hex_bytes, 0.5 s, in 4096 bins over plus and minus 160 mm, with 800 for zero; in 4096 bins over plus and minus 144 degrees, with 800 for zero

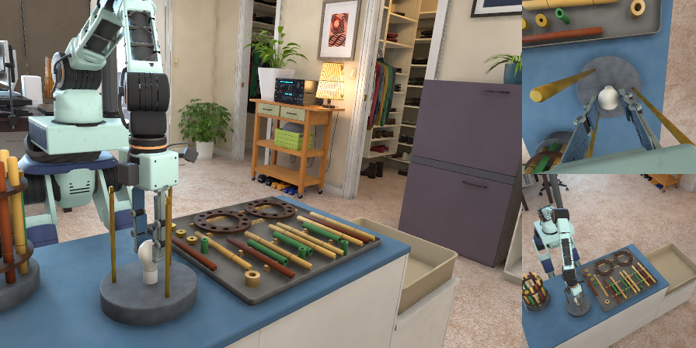R -185 321 646, 1 100 1, 79 -1 -61, 43. Base. Camera 1131, 2 25 97, 100 -7 0

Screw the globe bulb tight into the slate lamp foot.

7FC7FF8018008008009D8800800800
